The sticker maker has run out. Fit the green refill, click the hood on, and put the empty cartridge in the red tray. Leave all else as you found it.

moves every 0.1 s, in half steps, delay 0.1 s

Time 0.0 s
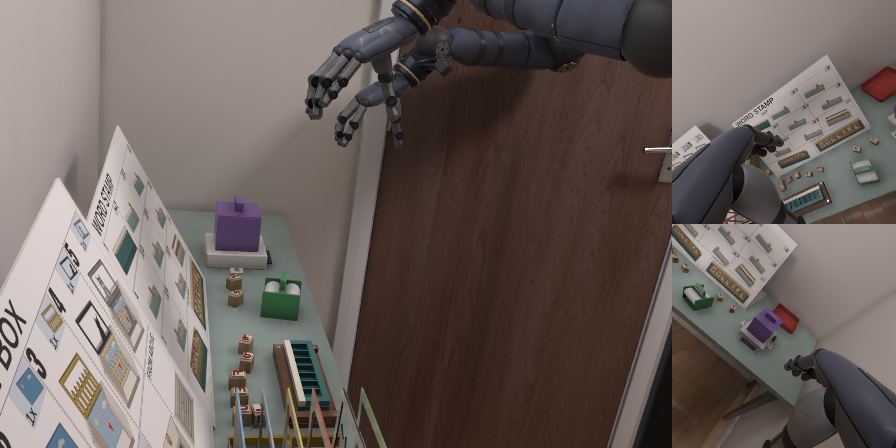C521 R529591607500600500405500470096t515488623i521606624m504606625r487607622l472604602e624539649 L514556505500600500595500530096t515512623i521394624m504394625r487393622l472396602e590514450

hold
B502500505
B507500518
R498500498 L498500498 B514500535
L496504493 B520501550
R492502492 L494506490 B524501561
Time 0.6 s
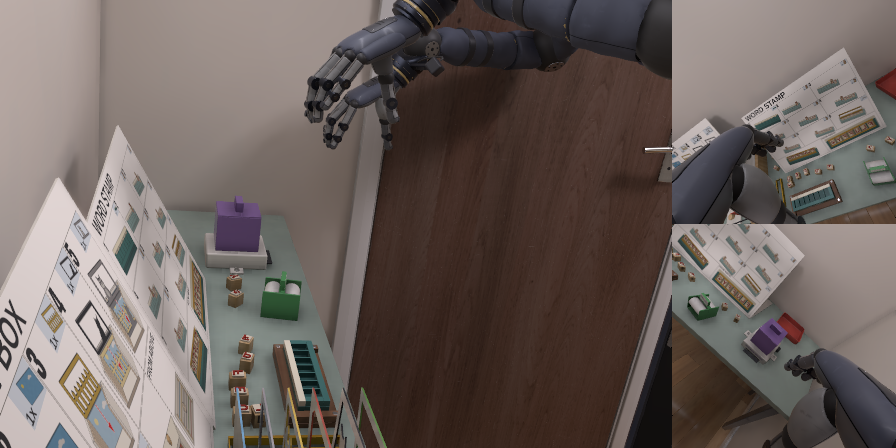C521 R521591597500600500407500463096t515488623i521606624m504606625r487607622l472604602e616539646 L514556494500600500593500537096t515512623i521394624m504394625r487393622l472396602e592514446

R494500492 L497504491 B526502567
B527502567
B525502562
B521501552
B516501540
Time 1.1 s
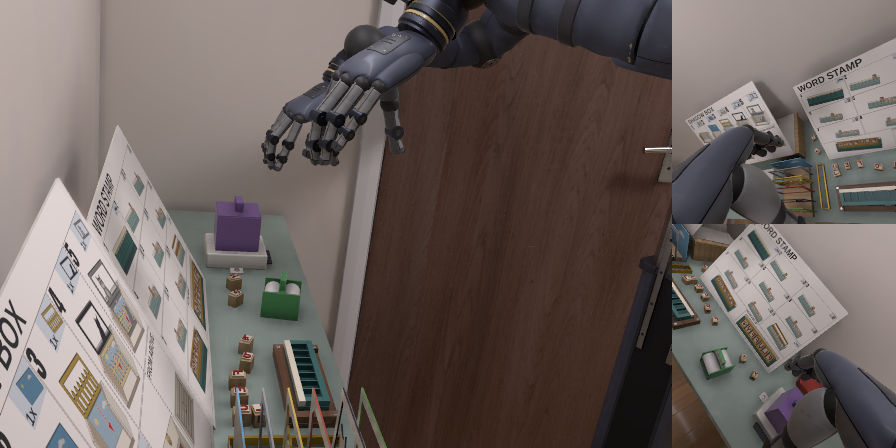C521 R498591553500600500418500442096t515488623i521606624m504606625r487607622l472604602e578540625 L515556452500600500581500558096t515512623i521394624m504394625r487393622l472396602e603514425

B510500524
L501498506
R504498508 L502498508
hold
hold
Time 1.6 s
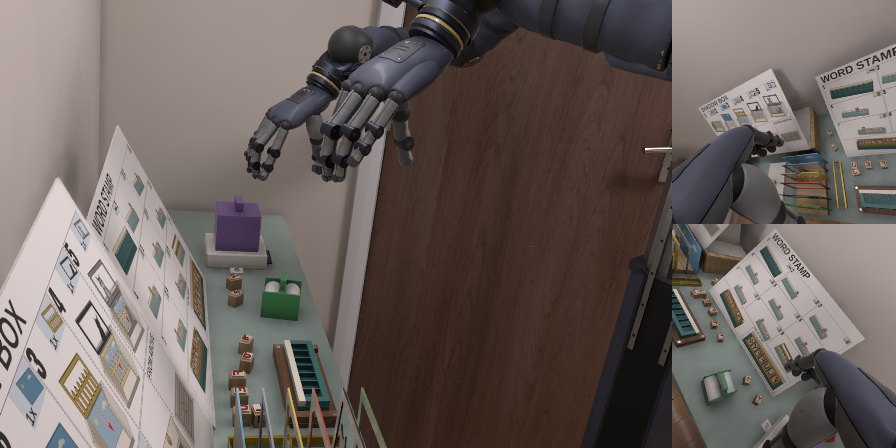C521 R494591543500600500422500437096t515488623i521606624m504606625r487607622l472604602e567539617 L517556443500600500578500563096t515512623i521394624m504394625r487393622l472396602e608514419

hold
hold
hold
R502498501 L502504501
Re498506503 L501510503e500512500
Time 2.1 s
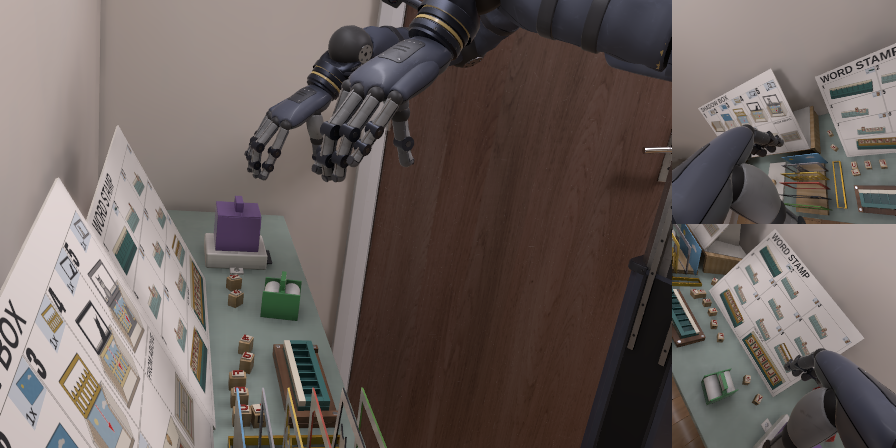C521 R494591543500600500422500437096t515488623i521606624m504606625r487607622l472604602e567539617 L517557443500600500578500563096t515512623i521394624m504394625r487393622l472396602e608514419

Re495512504 L502516501e500520500
Re494516506 L500522500e500524500
R498498499e493518507 L499528497e500526500
Re493522507 L499532497e500532500
R500498500e491522506 L500534500e500536500
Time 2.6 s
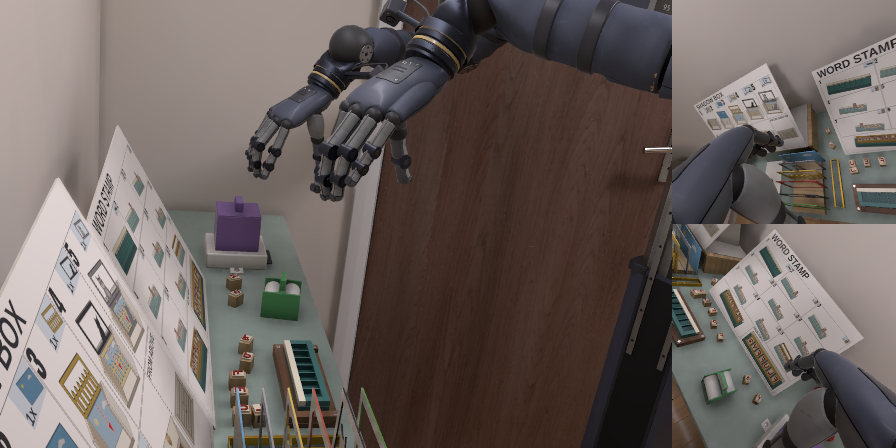C521 R494591543500600500422500437096t515488623i521606624m504606625r487607622l472604602e566543618 L517563443500600500578500563096t515512623i521394624m504394625r487393622l472396602e608520419

Re490522508 L502538501e500538500
Re490524508 L502542501e500540500
Re491526506 L500542500e500542500
Re489526505 L500542500e500542500
Re489526505 L500540500e500542500
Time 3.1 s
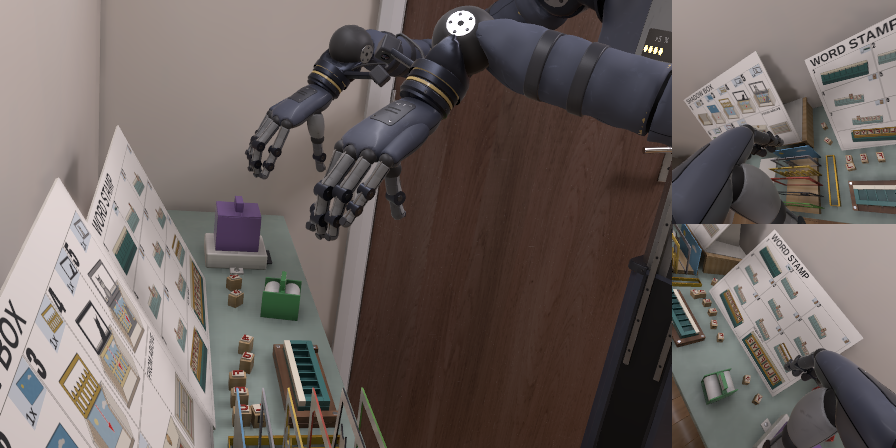C521 R494591543500600500422500437096t515488623i521606624m504606625r487607622l472604602e564549620 L517574443500600500578500563096t515512623i521394624m504394625r487393622l472396602e608530420

Re489526505 L500538500e500540500
Re488526504 L500534500e500538500
Re491524503 L500532500e498534499
R500500500e492518502 L500526500e500528500
Re493514503 L500520500e500520500
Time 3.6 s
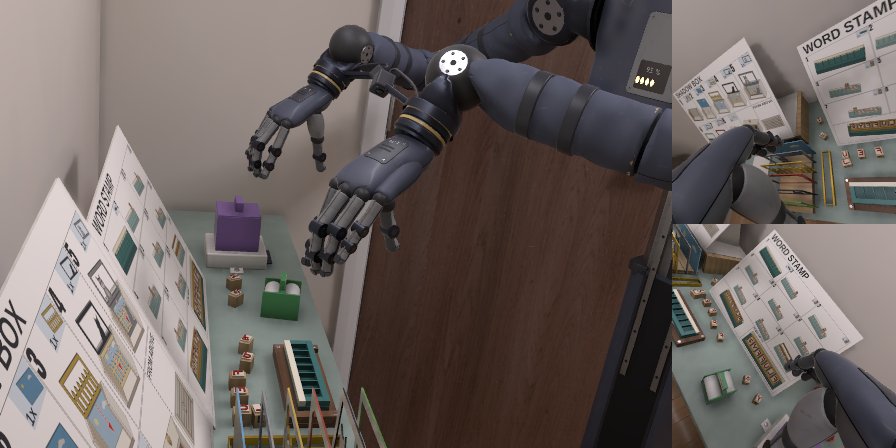C521 R494591543500600500422500437096t515488623i521606624m504606625r487607622l472604602e561556621 L517583443500600500578500563096t515512623i521394624m504394625r487393622l472396602e608541420

L502516501e501516498
R503502499 L503510499
hold
R500502500
L500502500
R500500500
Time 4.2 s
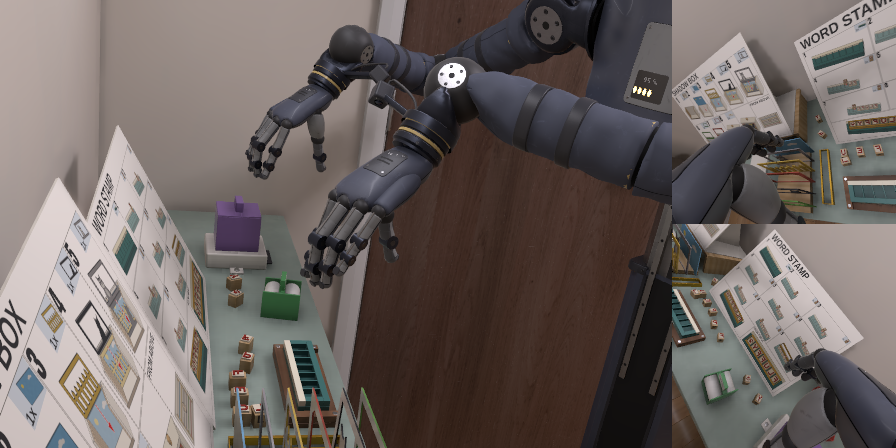C521 R494591543500600500422500437096t515488623i521606624m504606625r487607622l472604602e560559621 L517586443500600500578500563096t515512623i521394624m504394625r487393622l472396602e608544419

hold
E496500
E476500
E445500
E413500
E392500
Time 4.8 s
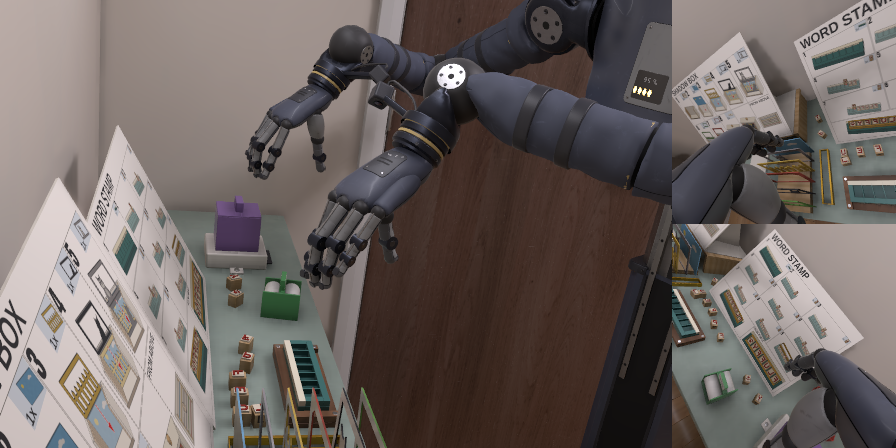C521 R494591543500600500422500437096t515488623i521606624m504606625r487607622l472604602e560559621 L517586443500600500578500563096t515512623i521394624m504394625r487393622l472396602e608544419

E389500
E406500
E439500
hold
hold
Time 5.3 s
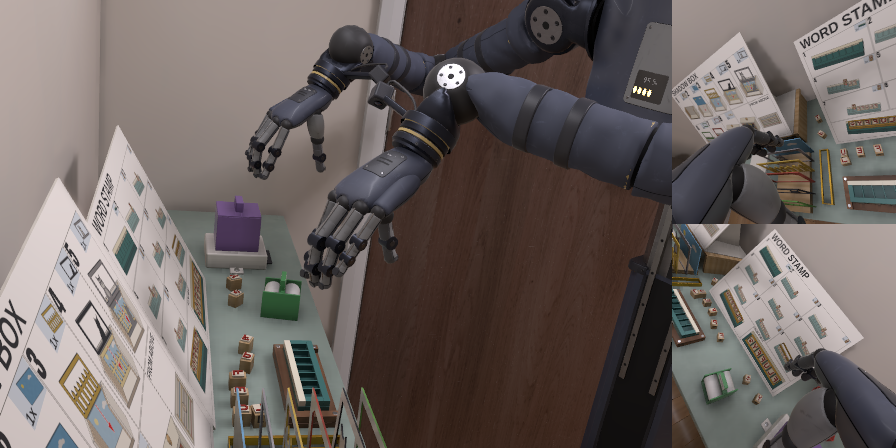C521 R494591543500600500422500437096t515488623i521606624m504606625r487607622l472604602e560559621 L517586443500600500578500563096t515512623i521394624m504394625r487393622l472396602e608544419

hold
hold
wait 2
R496502504500502500500t500503501i500497501m500497500r500497500l500498501
R493506510500506502500t500511501i500489501m500488500r500488500l500491504
R487510517498508502500t500512501i500489501m500488500r500488500
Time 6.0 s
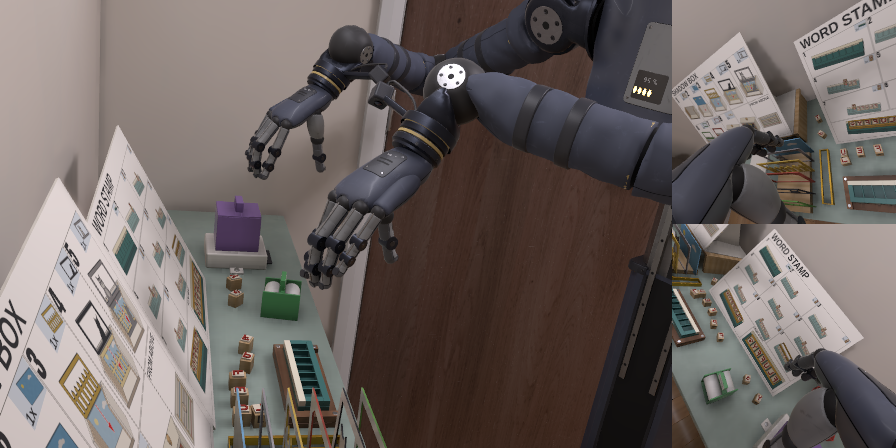C521 R494591544500600500422500438096t515488623i521605624m504606625r487606622l472604603e560559621 L517586443500600500578500563096t515512623i521394624m504394625r487393622l472396602e608544419

R483512521498510504500t500512500i500489500m500488500r500489500
R481514523498512504500t500511500i500489500m500488500r500488500l501493503
R479516525498514504500t500512500i500489500m500488500r500488500l501485503
R478516529498516504500t500513500i500489500m500488500r500488500l500481502
R476516529498516504500t500511500i500489500m500488500r500488500
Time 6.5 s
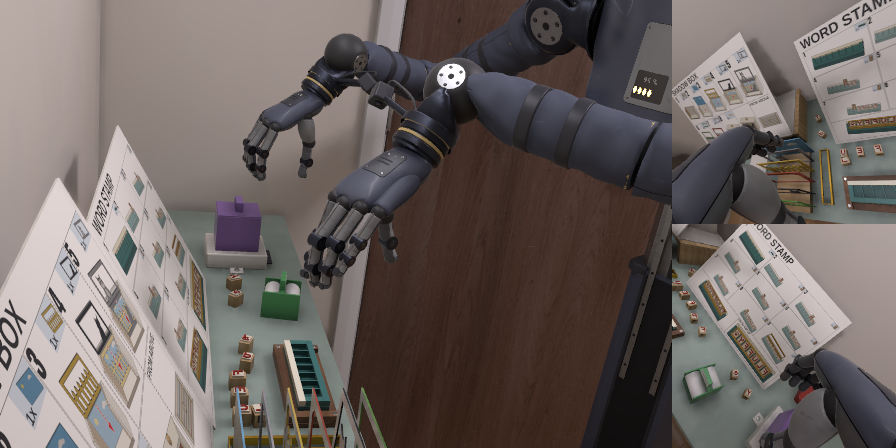C521 R489595549497600498416497446062t515508625i521585626m504585625r488585622l473589609e564562621 L517586443500600500578500563096t515512623i521394624m504394625r487393622l472396602e608544419

R476518529498514504500t500510500i500488500m500488500r500488500l500495500
R476518529498514506500t500509500i500494500m500495500r500495500l500495500
R478516529498516506500t500503500i500495500m500496500r500496500
R478516527498516504500t500503500
R476516527500514504500t500504499i500495499m500497499
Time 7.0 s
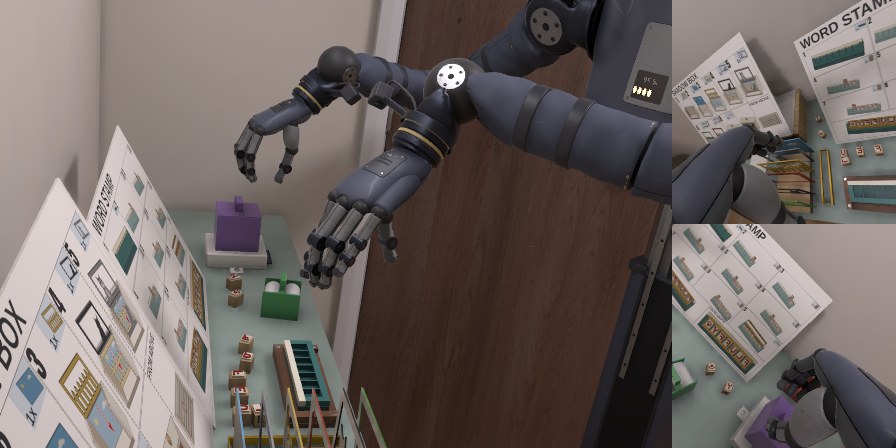C521 R482599557492600497409492459033t515523625i521571626m504571625r488572622l472573609e568566620 L517586443500600500578500563096t515512623i521394624m504394625r487393622l472396602e608544419

R476516527500514504500t500502500i500499500m500499500
R478516527498514504500
R480516527498514506500
R481514525498514506500
R483512521498512504500
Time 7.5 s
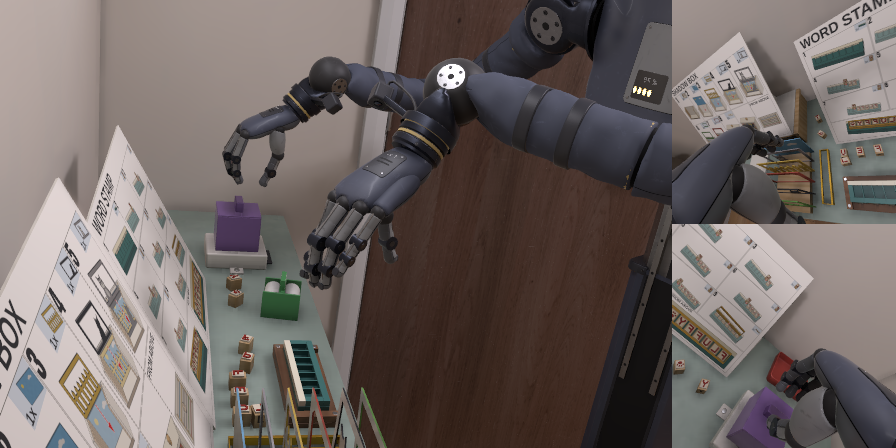C521 R475604565488599497405488471029t515525624i521569626m504569625r488570622l472572609e570569618 L517586443500600500578500563096t515512623i521394624m504394625r487393622l472396602e608544419

R485510517498510502500
R489508515500508502500
R493508510500506502500
R494508506
hold
